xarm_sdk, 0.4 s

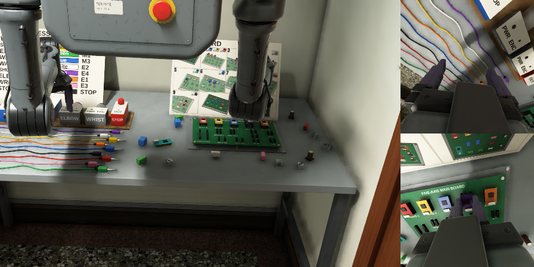R 506 -340 52, 9 1 -100, -1 -100 -1, 26. L 380 320 103, 0 0 -100, 64 -77 0, 94. Base. Camera -847 -104 696, 88 -4 -47, -1 -100 5
right.set_servo_cartesian([506.2, -340.0, 51.9, -179.5, -5.3, -0.4])
right.set_gripper_position(233)
left.set_servo_cartesian([380.0, 319.9, 102.5, 179.9, 0.1, 39.7])
left.set_gripper_position(850)
base.move(0.0, 0.0, 0.0)

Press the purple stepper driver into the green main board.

right.set_servo_cartesian([506.9, -339.1, 44.4, -179.8, -4.9, -0.4])
right.set_gripper_position(144)
left.set_servo_cartesian([380.1, 319.8, 102.5, 179.9, 0.1, 39.7])
